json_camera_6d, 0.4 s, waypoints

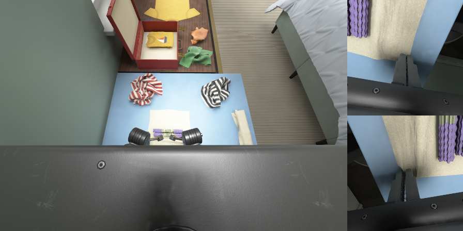R 76 179 801, 0 40 91, 0 -91 40, 5. L -146 179 801, 0 40 92, 0 92 -40, 1. Base. Head 0 66. Camera 1618, 0 -41 -91
{"right": {"position": [0.076, 0.179, 0.801], "rotation": [-1.000, -0.002, -0.005, 0.000, -0.915, 0.404], "gripper": 0.005}, "left": {"position": [-0.146, 0.179, 0.801], "rotation": [1.000, 0.004, -0.003, -0.005, 0.916, -0.402], "gripper": 0.001}, "base": [0.000, 0.000, 0.000], "head": [-0.002, 1.153]}

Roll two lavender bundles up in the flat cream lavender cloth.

{"right": {"position": [0.077, 0.177, 0.804], "rotation": [-1.000, 0.000, 0.001, 0.001, -0.915, 0.405], "gripper": 0.003}, "left": {"position": [-0.147, 0.178, 0.803], "rotation": [1.000, 0.004, -0.004, -0.006, 0.914, -0.407], "gripper": 0.005}, "base": [0.000, 0.000, 0.001], "head": [-0.002, 1.153]}
